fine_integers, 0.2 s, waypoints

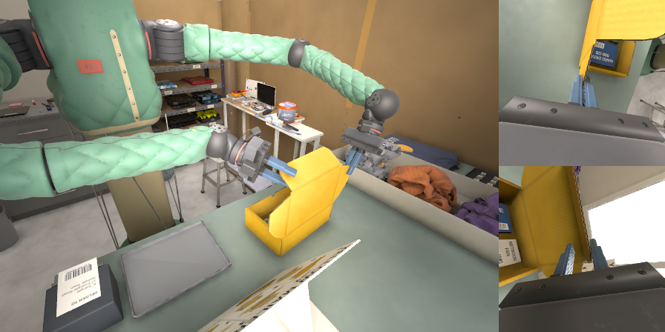R 752 275 241, 79 54 -30, 34 3 94, 30. L 762 515 184, 2 -44 -90, -99 -10 3, 2. Base. Camera 1095 -71 560, -71 47 -51, 55 83 0
75158,27511,24076,11885,18692,14932,3033,76171,51473,18449,20689,-18561,4548,203,0,0,0

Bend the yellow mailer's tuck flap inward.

75281,26407,24861,13421,19863,14112,3023,76179,51508,18507,20606,-18454,4638,49,0,2,-4
